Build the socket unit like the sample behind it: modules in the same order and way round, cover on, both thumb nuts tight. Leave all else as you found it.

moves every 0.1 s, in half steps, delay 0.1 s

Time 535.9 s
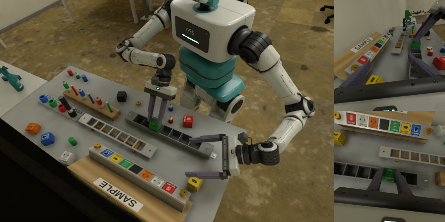C550 R472672378473583452413500549039e439634463 L507668334407532516517501599128e621659377

R502486500
R500494500
hold
hold
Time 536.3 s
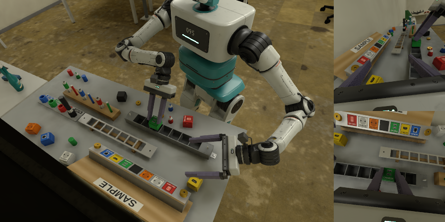C550 R472669378474584452413501549039e439632462 L507668334407532516517501599128e621659377

R502506500
R504512498498502500500
R502514498
R500514500
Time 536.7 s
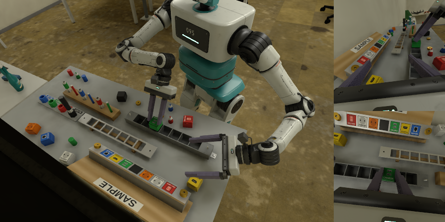C550 R472671378473583452413501550039e439634462 L507668334407532516517501599128e621659377

R500514500
R500516500
hold
hold
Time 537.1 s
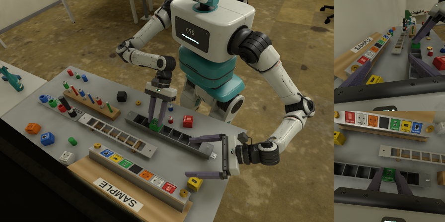C550 R472674378473583452413501550039e439635463 L507668334407532516517501599128e621659377

hold
R500510502
R500522502500500498500
R500526500
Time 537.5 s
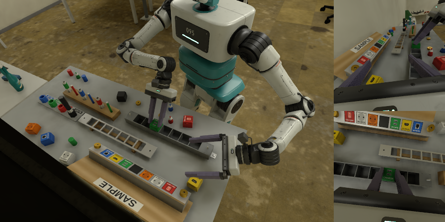C550 R472676378474583451413502550039e439636464 L507668334407532516517501599128e621659377

R500524500502500500500
R500516500
R500510500500500500510
hold
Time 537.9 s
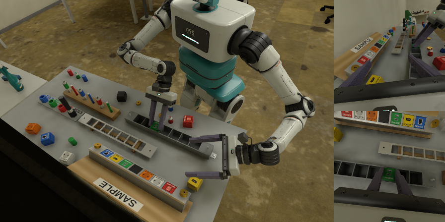C550 R472680378474584452413501550039e440638464 L507668334407532516517501599128e621659377

R500504500
hold
hold
R496504502
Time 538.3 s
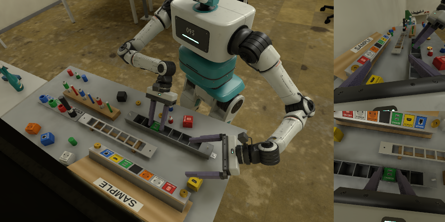C550 R473680377474583451413502549049e440638464 L507668334407532516517501599128e621659377

hold
hold
R487492517502500500500
R475480536502496500510
R458476556498492500500
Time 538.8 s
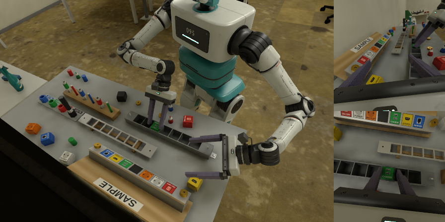C550 R472679380475584451413502549051e439638465 L507668334407532516517501599128e621659377

R432484580498490504500
R432490582496482502500
R432494578496480502500
R432494578496480502500
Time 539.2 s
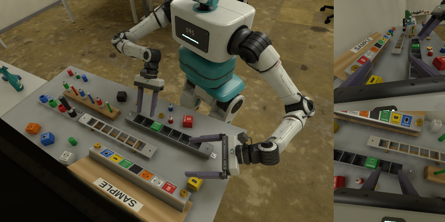C550 R457675398480582446407501537059e427635494 L507668334407532516517501599128e621659377

R432496578496478502500
R430496578494478502500
R430496578494480502500
R430496580496480502500
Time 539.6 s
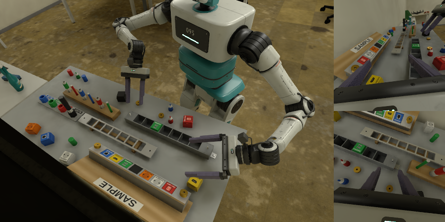C550 R442674415487579440402501522059e427628527 L507668334407532516517501599128e621659377

R430496580496480500500
R430498576494482500500
R433500570496486502500
R448508552498492502500
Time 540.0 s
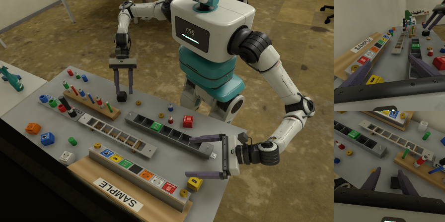C550 R427674432495577436400500509059e436617550 L507668334407532516517501599128e621659377

R467512533
R483510515500498500500
hold
hold
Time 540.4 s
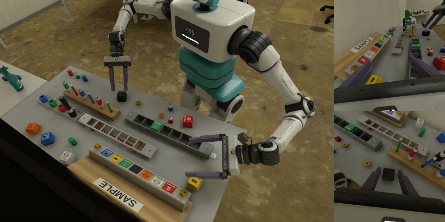C550 R422676436496576435400500507059e439616553 L507668334407532516517501599128e621659377

hold
R500500500
R500502500
R500514496
R501524490
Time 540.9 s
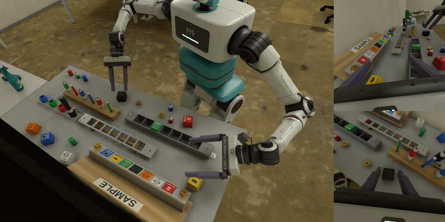C550 R422677436496576436400500507059e438616553 L507668334407532516517501599128e621659377

R501524488
R499520492
hold
hold
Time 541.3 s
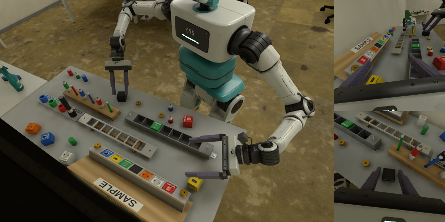C550 R422681434496576436400500507059e437618551 L507668334407532516517501599128e621659377

hold
R500500500500500502472
hold
hold
hold
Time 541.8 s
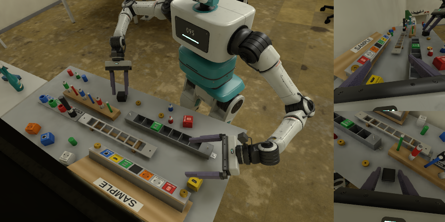C550 R422681434495576436400499507059e437618551 L507668334407532516517501599128e621659377

hold
hold
hold
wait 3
R507480493500498500500
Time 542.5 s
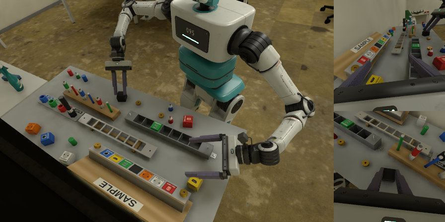C550 R422681434495576436400499507039e437618551 L507668334407532516517501599128e621659377

R519458482500492500500e489488485
R537444463502482500500e477494470
R556440445500474498500
R571448432500466498500
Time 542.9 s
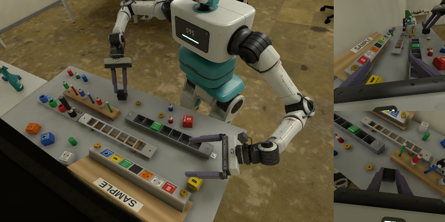C550 R427673430499577436400499500039e435617548 L507668334407532516517501599128e621659377

R576460426500460500500
R580472423500456500500
R580482423498454500500
R580490421498452500500e475514392
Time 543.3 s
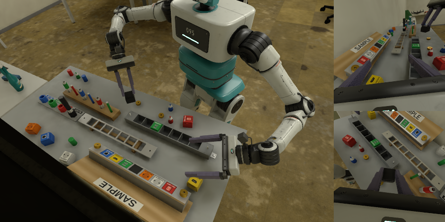C550 R445664412521577440406500467039e425622524 L507668334407532516517501599128e621659377

R582496421498452498500e484510381
R582500423500454498500
R580502425500454500500
R578506425498458500500
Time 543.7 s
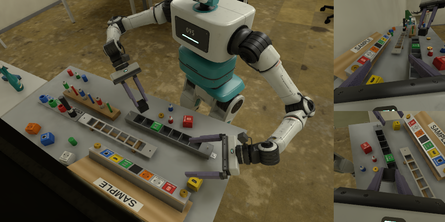C550 R461663397540576449421500439039e423624505 L507668334407532516517501599128e621659377

R578508425498462500500
R576514427498466500500
R569518432498472500500
R552522450500482500500
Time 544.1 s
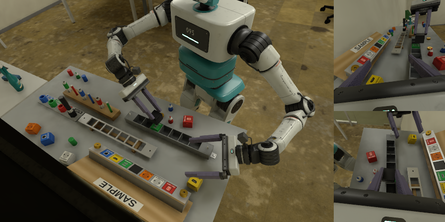C550 R480665379554576465445500416039e430626473 L507668334407532516517501599128e621659377

R533522467500492500500
R515518485
R504512496
hold
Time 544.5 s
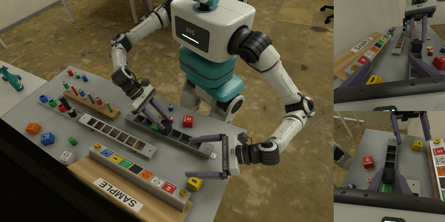C550 R486670372556576468451500413039e434628467 L507668334407532516517501599128e621659377

hold
hold
R500502498500500502500
R500504498
